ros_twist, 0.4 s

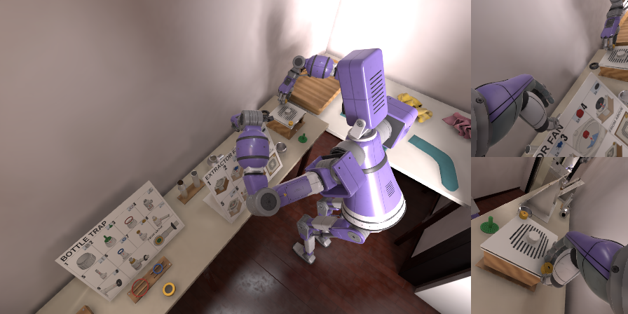R 584 -168 971, 0 0 -100, -6 100 0, 28, tips 15 25 125, 24 69 126, 6 68 125, -10 40 66. L 446 301 1183, 0 0 -100, -95 30 0, 33, tips 15 -23 124, 24 -71 126, 7 -71 125, -10 -40 66. Base. Camera -111 815 2097, 43 -37 -82, -67 -74 -2

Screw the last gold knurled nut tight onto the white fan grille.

right_twist: {linear: {x: 0.000, y: 0.000, z: 0.000}, angular: {x: 0.00, y: 0.00, z: 0.00}}
right_gripper: {position: 0.004}
right_thumb: {thumb_x: 0.000, thumb_y: 0.015, thumb_z: 0.000}
right_index: {index_x: 0.000, index_y: -0.026, index_z: -0.001}
right_middle: {middle_x: 0.000, middle_y: -0.019, middle_z: 0.000}
right_ring: {ring_x: 0.000, ring_y: 0.000, ring_z: 0.000}
left_twist: {linear: {x: 0.000, y: 0.000, z: 0.000}, angular: {x: 0.00, y: 0.00, z: 0.00}}
left_gripper: {position: 0.033}
left_thumb: {thumb_x: 0.000, thumb_y: 0.000, thumb_z: 0.000}
left_index: {index_x: 0.000, index_y: 0.000, index_z: 0.000}
left_middle: {middle_x: 0.000, middle_y: 0.000, middle_z: 0.000}
left_ring: {ring_x: 0.000, ring_y: 0.000, ring_z: 0.000}
cmd_vel: {linear: {x: 0.000, y: 0.000}, angular: {z: 0.000}}
